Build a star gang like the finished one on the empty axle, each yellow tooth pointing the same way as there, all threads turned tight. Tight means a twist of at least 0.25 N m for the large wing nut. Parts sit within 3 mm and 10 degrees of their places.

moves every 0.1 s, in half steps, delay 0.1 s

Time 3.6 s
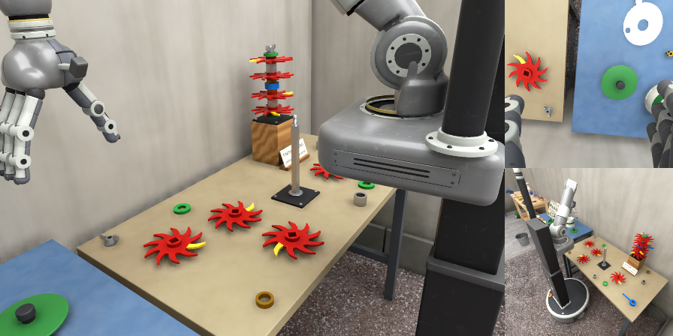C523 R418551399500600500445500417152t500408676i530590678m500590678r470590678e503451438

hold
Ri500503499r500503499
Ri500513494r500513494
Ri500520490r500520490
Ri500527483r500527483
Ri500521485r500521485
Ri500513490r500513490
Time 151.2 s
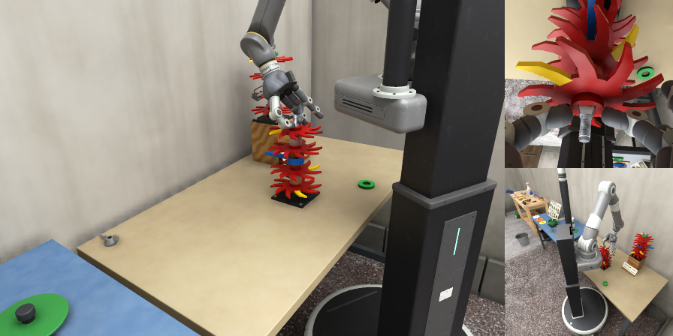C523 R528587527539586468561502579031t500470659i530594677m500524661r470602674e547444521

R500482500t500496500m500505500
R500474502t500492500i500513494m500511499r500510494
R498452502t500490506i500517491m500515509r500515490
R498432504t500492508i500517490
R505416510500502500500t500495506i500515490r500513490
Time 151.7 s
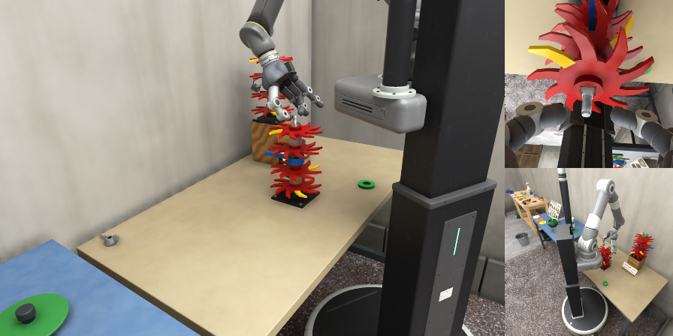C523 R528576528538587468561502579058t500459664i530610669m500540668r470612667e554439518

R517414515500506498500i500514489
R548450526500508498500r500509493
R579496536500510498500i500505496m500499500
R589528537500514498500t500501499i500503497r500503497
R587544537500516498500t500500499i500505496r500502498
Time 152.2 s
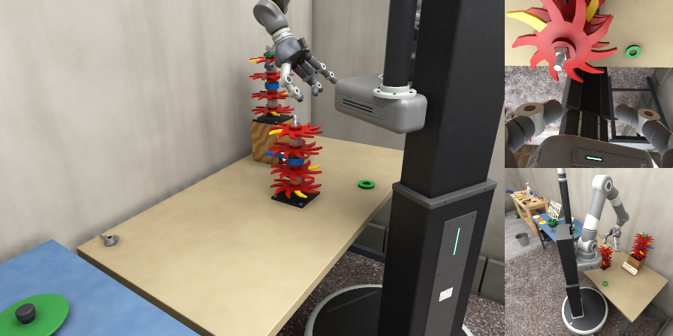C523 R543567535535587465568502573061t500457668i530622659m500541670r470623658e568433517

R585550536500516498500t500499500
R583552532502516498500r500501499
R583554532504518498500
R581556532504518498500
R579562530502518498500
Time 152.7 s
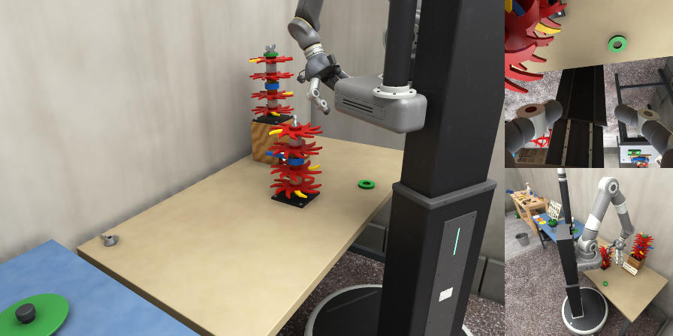C523 R566582545530586460580501561061t500457667i530625657m500541670r470624657e565437528

R574568526502518498500
R566574523504518498500
R557582516504516498500
R545590509504516498500
R532594504504514500500
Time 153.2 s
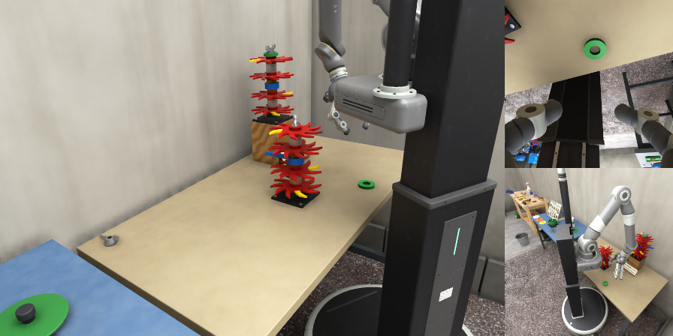C523 R583605550525586455589498546061t500457667i530625657m500541670r470625657e559452551

R522594496504512500500
R515592493504512500500
R509580491502508500500
R507564491502504500500
R503542492
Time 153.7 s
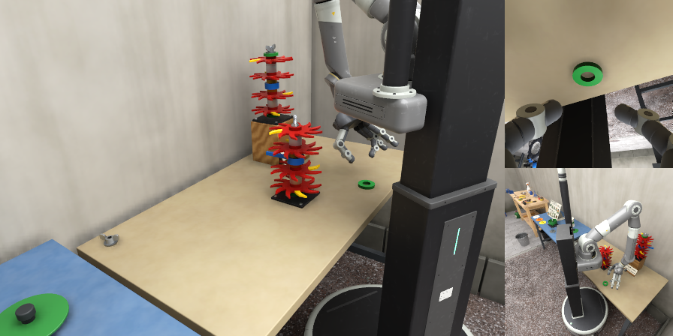C523 R588629548521586454593497538061t500457668i530625657m500541670r470625657e556472569

R502524496
R500510498
hold
R500500500500502500500
hold
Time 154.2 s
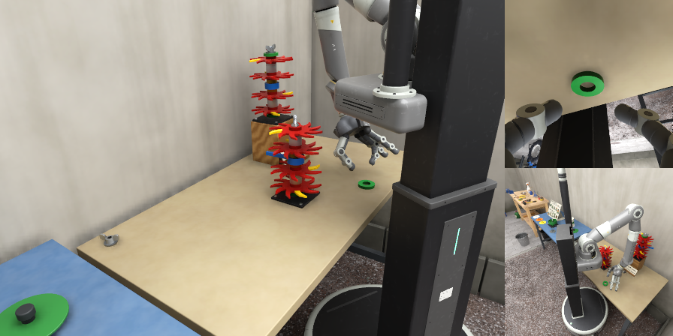C523 R588632547521586454593497537061t500457667i530625657m500541670r470625657e556475571

R502502498
R504508494
R505518488
R509528481
R510536475
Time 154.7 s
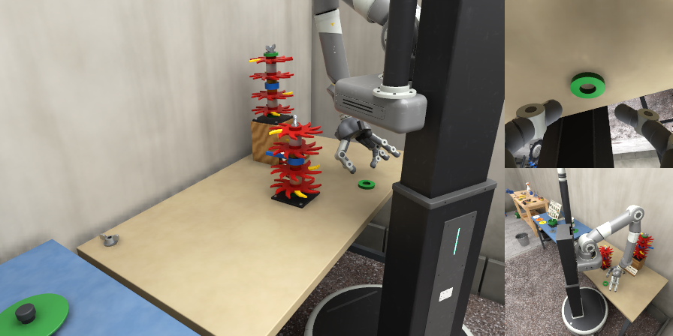C523 R589636545521586454593497537061t500457667i530625657m500541670r470625657e557479574

R510538475
R508532479
R505522488
R501514492
R502506496
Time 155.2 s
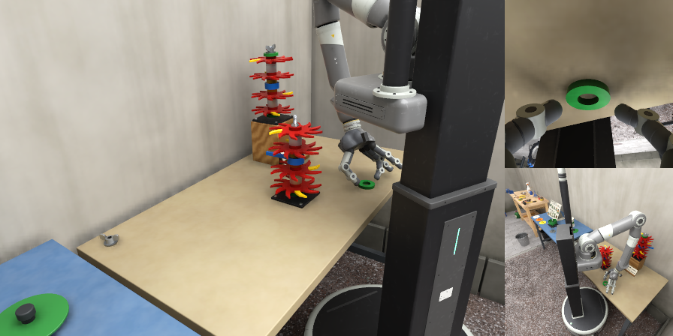C523 R591643540521586454593497537061t500457668i530625657m500541670r470625657e557486578

hold
hold
R500500500
R500502500t500502498m500496494
R500510500t500505492m500495492
R500518500t500505493m500496493
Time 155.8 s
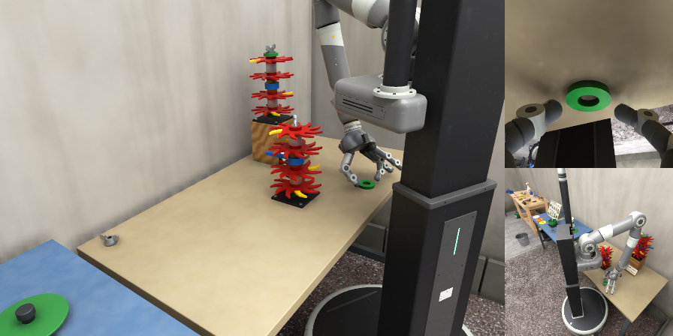C523 R591644540521586454593497537057t500458666i530625657m500538667r470625657e557488579

R500514500t500503495m500496495
Rm500496497
Rt500501498m500496499
Rt500502499m500495500
Rt500503499m500495500
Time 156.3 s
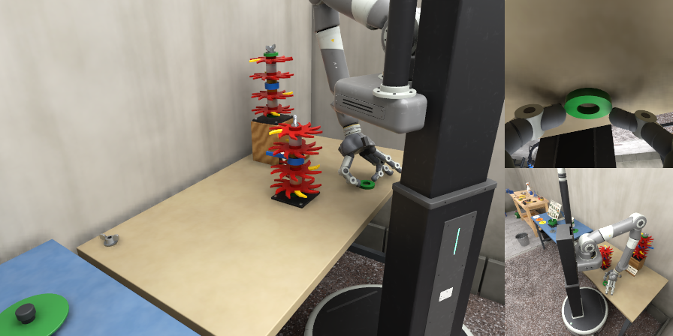C523 R591647540521586454593497537045t500463658i530625657m500532660r470625657e557490580

Rt500503500m500500499
Rt500501501m500496498
Rt500505500i500496504m500490496r500494505
Rt500509498i500493506m500483493r500493506
Rt500510497i500493506m500482493r500492506
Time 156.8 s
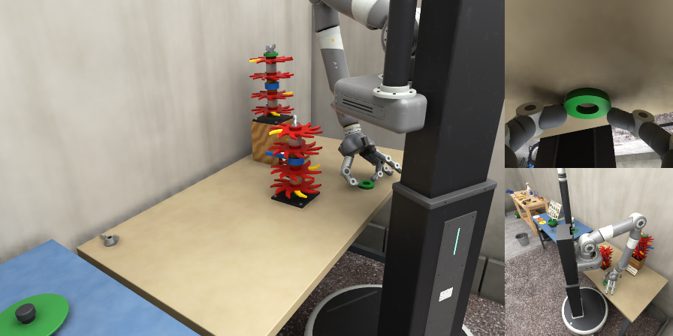C523 R591647540521586454593497537043t500463659i530623659m500530660r470620661e558490580

Rt500511496i500492506r500492506
R498500500t500511495i500492506m500483493r500492506
R498498500i500492506r500492505
R500496500i500492506r500492505
R500492500i500492506r500492505
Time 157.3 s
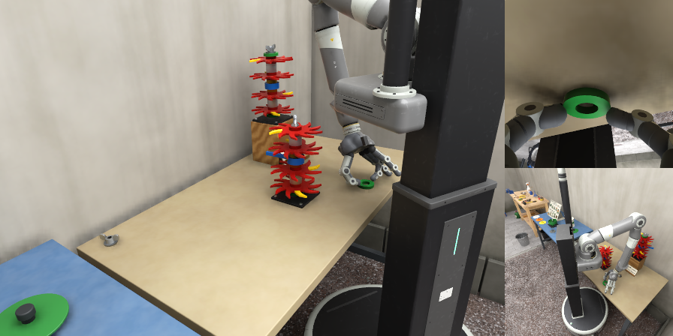C523 R591646540521587455593496537043t500463659i530617663m500529660r470608669e557489579

R500486500i500492506r500492505
R500482498i500492505r500492504
R502482498i500492505r500493504
R502484500i500492505r500494503
R500488502i500492505
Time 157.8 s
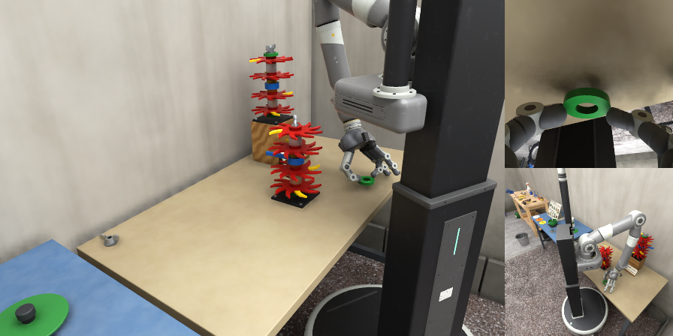C523 R591642540521587454593497537043t500463659i530605672m500529660r470597676e557485578

hold
hold
hold
R498490502
R497474508
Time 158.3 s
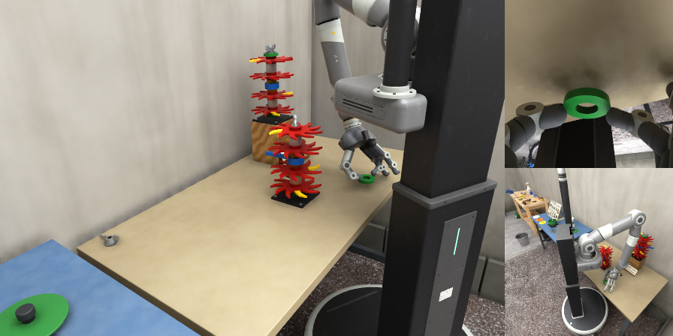C523 R591640540521586454593497537043t500463659i530599675m500529660r470595676e557484577

R493454517
R488438525500498500500
R483422533500494500500
R477412538500490500500
R473408534500488500500
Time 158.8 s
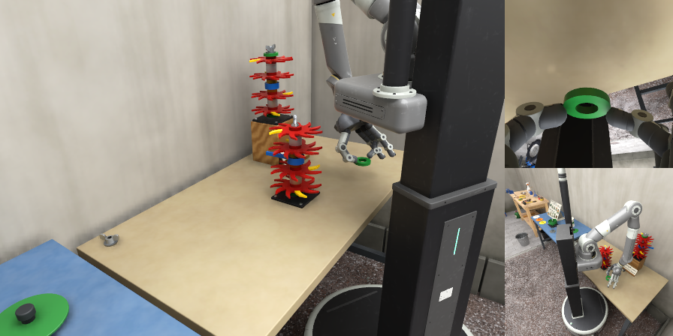C523 R587622548522587456591497541043t500463659i530599675m500529660r470595676e555465563

R468408527498488500500t500512495i500500499m500484494
R461408511498486498500
R454410496498484498500i500499500
R448414476498482498500i500496502
R447418464498482498500
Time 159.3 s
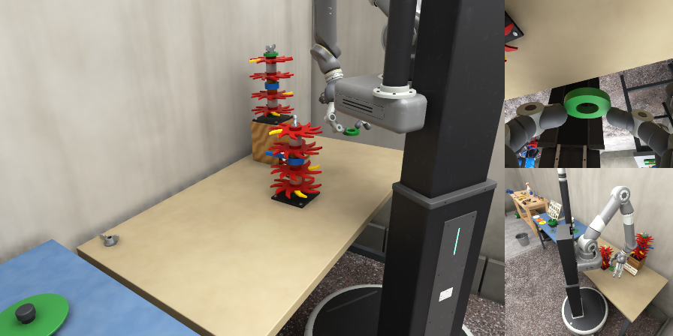C523 R575596549528587459585497553043t500464659i530597675m500530661r470595676e557445539

R447422458500482500500
R444426454498482500500
R438430453498482498500
R430434455498484498500
R423446458498486500500
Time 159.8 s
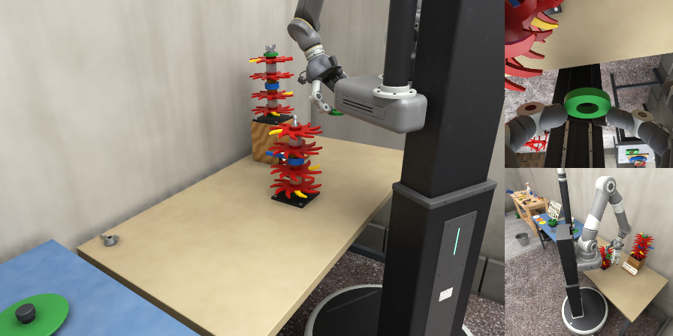C523 R559576537535587465575496567043t500464659i530595677m500530661r470595676e567433518

R415460462498486500500
R407474469498488500500
R408488475498490500500
R420500480498492500500
R437506485
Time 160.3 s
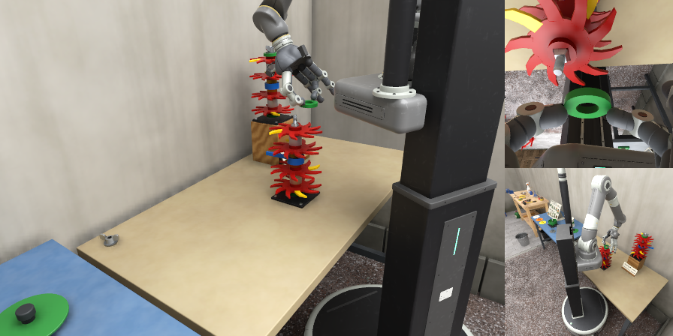C523 R535570528539587469566496575043t500464659i530595677m500530661r470595676e561435513

R455508491498498502500
R474506496
R490504499
R498500500
hold
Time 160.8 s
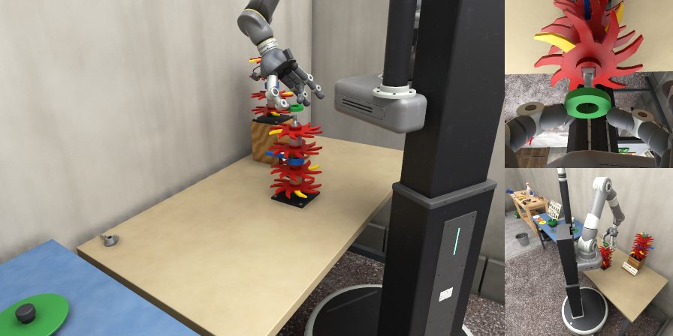C523 R528571527539587469566497575043t500464659i530595677m500530661r470595676e556437514

hold
R502508500
R504516500500500498500
R504522500
R500526502
R500526500
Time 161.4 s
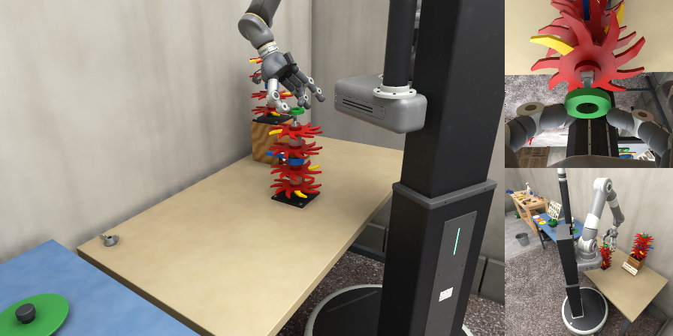C523 R529575527540586469566497575043t500464659i530595677m500530661r470595676e553439515

R500528500
R500526500
R500524500
R500520500
R500516500
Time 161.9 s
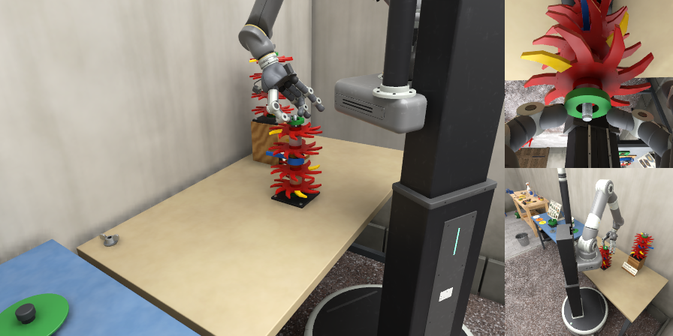C523 R528582527540586469566497575043t500464659i530595677m500530661r470595676e549442517

R500508500
hold
hold
Rt500509496m500487496
R500498500t500503499m500496499
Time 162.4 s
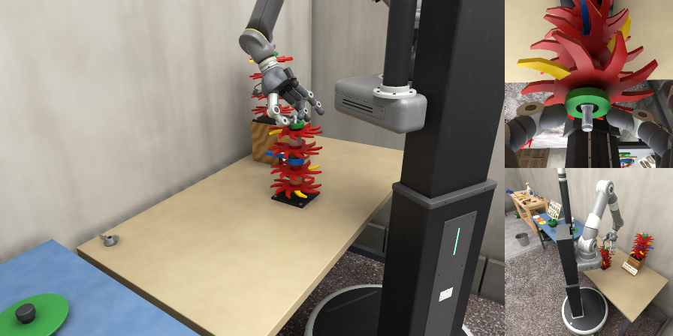C523 R528584527540586469566497575043t500464659i530595677m500530661r470595676e547443517

R500494500t500499501m500501500
R500490500t500498503m500502500
R498484502t500496506m500504500
R494476506t500496506i500512493m500509505r500512494
R489460513t500500499i500517491m500507504r500519490
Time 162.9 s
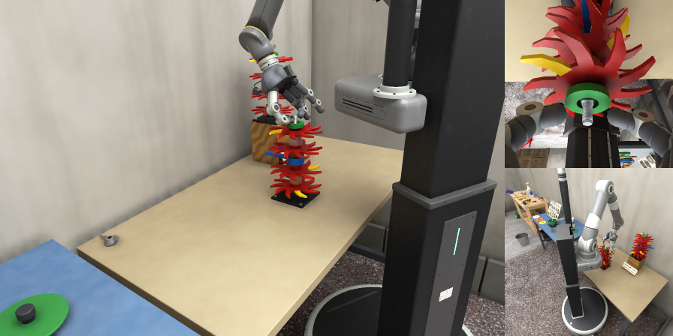C523 R528582527540586469566497575048t500461663i530595676m500533662r470595676e549442517

R481444517500502500500t500500498i500523486r500518489
R476430522498502502500i500516489r500512491
R478426522496502502500i500509492r500507495
R496444506t500499500i500505496
R513470491498502500500i500505496
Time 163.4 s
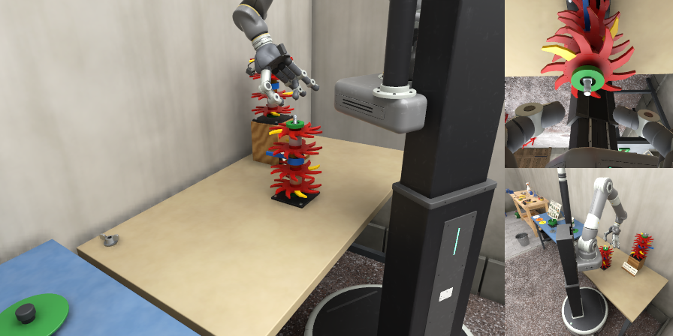C523 R523565532537587468567499574055t500460663i530618663m500538665r470615666e558436515

R519490483i500504497r500505496
R515502487498500500500i500505496r500505496
R508504493r500505496
Rr500505495
hold
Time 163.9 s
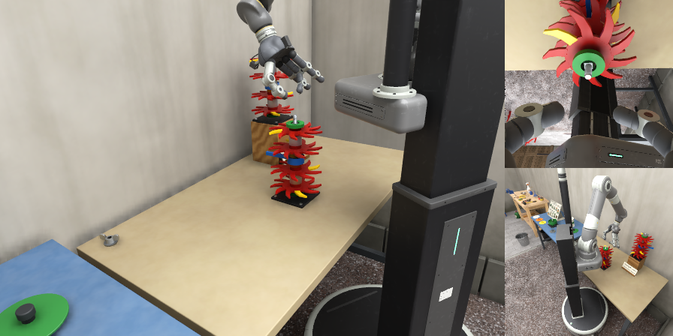C523 R526563529537587466567500574055t500460663i530624658m500538665r470622660e561435514

hold
B497500501
B489500500
B478500500
B467500500
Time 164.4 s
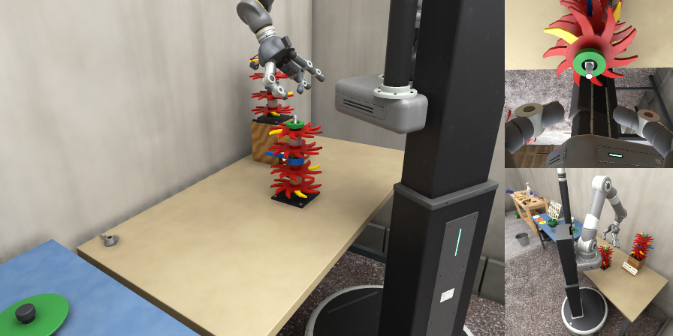C523 R527563527537586466567500574055t500460663i530625657m500538665r470625657e563435509

B457500500
B449500500
B443500500
B438500500
B436500500
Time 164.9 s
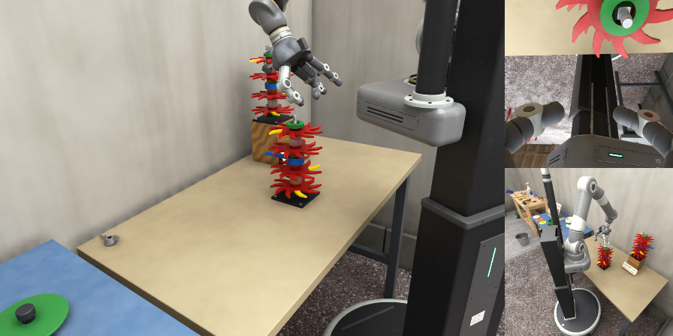C523 R539563502537586466567500574055t500460663i530625657m500538665r470625657e575435483

B437500500
B439500500
B444500500
B450500500
B459500500
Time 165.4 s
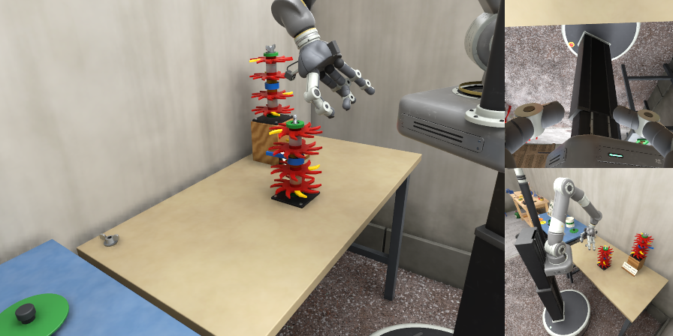C523 R552563470537587466567500574055t500460663i530625657m500538665r470625657e588435453

B468500500
B479500500
B491500500
B500500503
R498502504 B504500509
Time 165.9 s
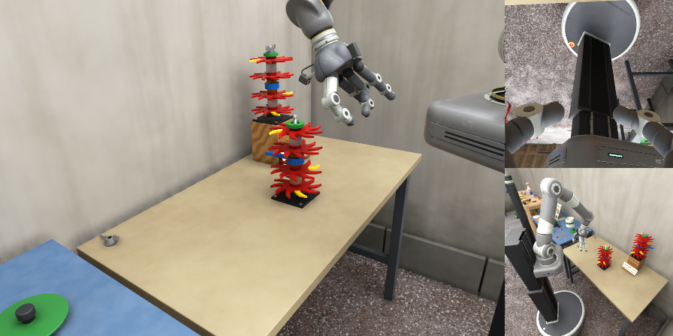C523 R557563459537587467567500574055t500460663i530625657m500538665r470625657e592435444

B507500518
B510500527
B512500535
B515501543
R500500498 B518501549
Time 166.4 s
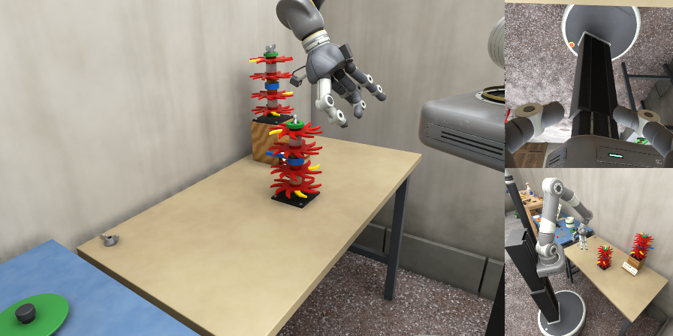C523 R551563456540587470560500580055t500460663i530625657m500538665r470625657e586435444

B520501554
B522501560
B524502566
B526502571
B527502573
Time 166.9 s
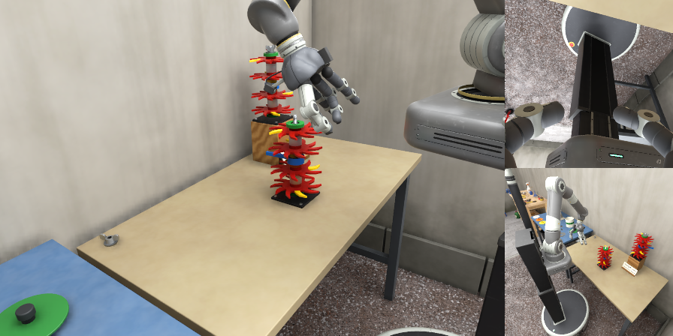C523 R538563445546587480539500592055t500460663i530625657m500538665r470625657e574435442

B527502575
B528502578
B529502580
B529502580
B529502579
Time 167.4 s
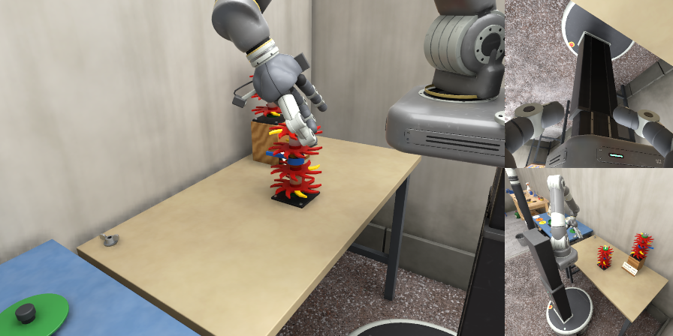C523 R525563428550586495510500599055t500460663i530625657m500538665r470625657e561435435

B528502578
B527502576
B527502573
B525502568
B523502563
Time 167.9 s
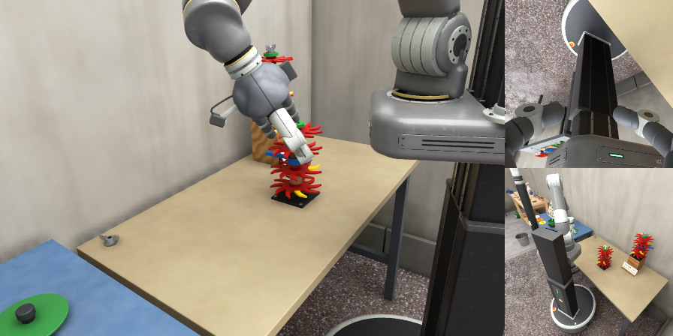C523 R518563408549586510480500598055t500460663i530625657m500538665r470625657e550435425

B521502558
B519502552
B517501545
B514501537
B511501532
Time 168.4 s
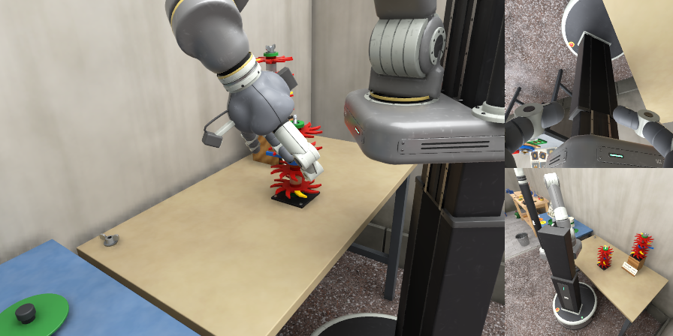C523 R516563393546586520461500592055t500460663i530625657m500538665r470625657e544435417

B508501524
B506501516
R499500503 B503501508
hold
hold
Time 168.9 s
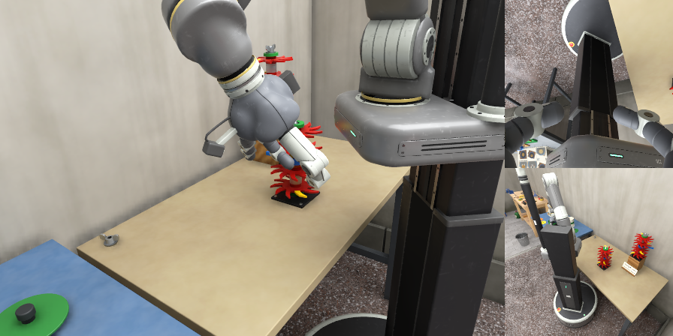C523 R516563388545586523455500589055t500460663i530625657m500538665r470625657e543435415

hold
hold
R492504506500504500500t500501499m500498498
R480510514500508500500t500505495m500495495
R464520526500514500500m500495495
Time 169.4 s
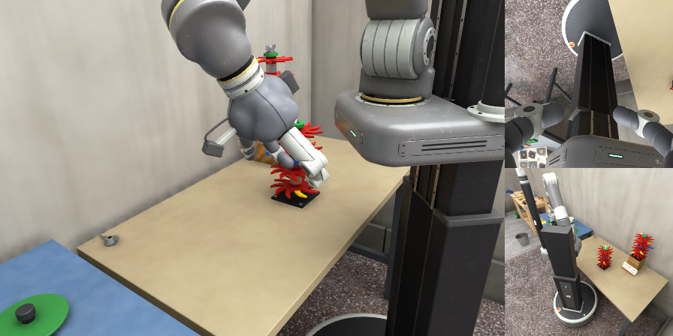C523 R516563389545586522456500590055t500460663i530625657m500538665r470625657e543435415

R449530537500522500500m500496497
R437536545500532500500m500496499
R429538551501538502500
R430540553501542502500t500502500
R432540552500546500500
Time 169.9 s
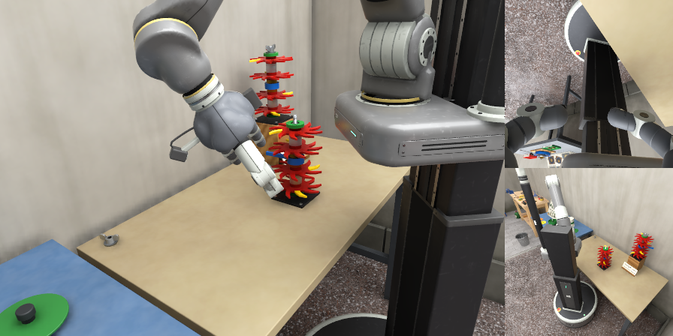C523 R499573400550586509483499599042t500465658i530625657m500530660r470625657e528442414

R434538551501548502500t500502500
R435536550501548502500t500502500
R439536549501548502500
R441536548501550502500
R441534548501550502500
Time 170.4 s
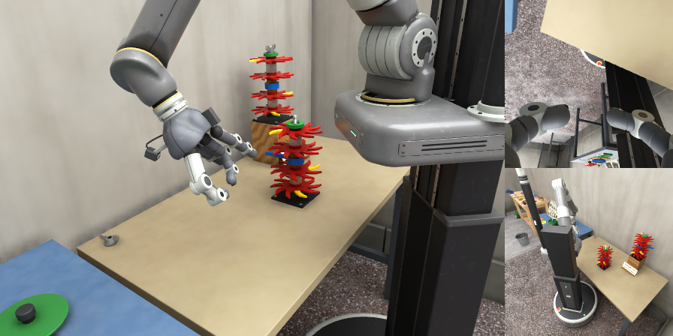C523 R481584414549586486530498595039t500467658i530625657m500530660r470625657e511451419

R443534549501550502500
R445534548501552502500
R444532546501552502500
R446532545501552502500
R448532544501552502500
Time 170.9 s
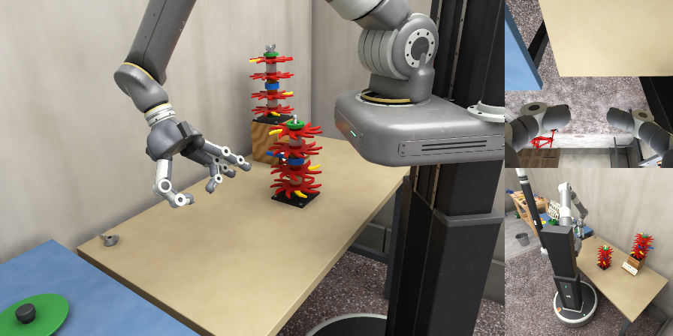C523 R465593426537586465572497569039t500468658i530625657m500530660r470625657e499460427

R448532544500552500500
R448532544500554500500
R448534544501554502500
R450532544501552502500
R448532544501552502500
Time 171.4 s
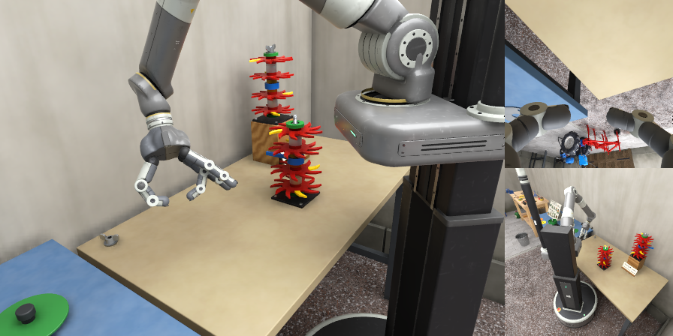C523 R450603439516586452597496525039t500468658i530625657m500530660r470625657e491469434

R445532544501552502500
R445534544500552500500
R445534544500552500500
R444534542501550502500
R442534541501550502500
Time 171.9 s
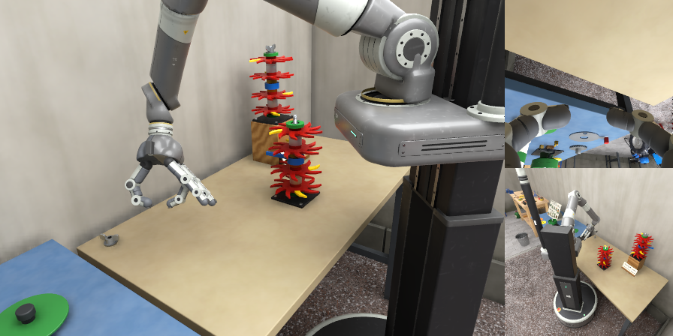C523 R434612451491586450597495475039t500468658i530625657m500530660r470625657e485479439

R438534542501550502500
R436536543501548502500
R434536542500548500500
R430536540500546500500
R428534539503542501500
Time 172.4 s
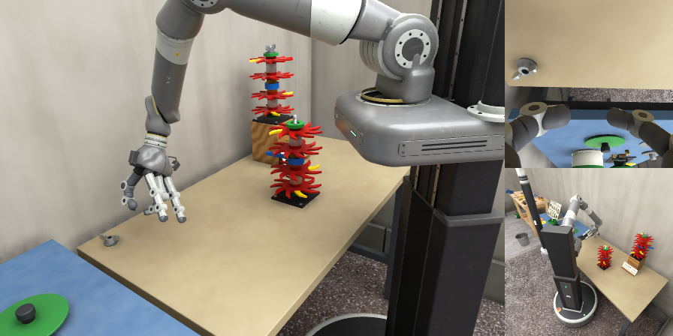C523 R415622464471586459575494434039t500468658i530625657m500530660r470625657e479492441

R429534533503538501500
R437532525501530502500
R447530518501522502500
R465524510501514502500
R480516500501508502500
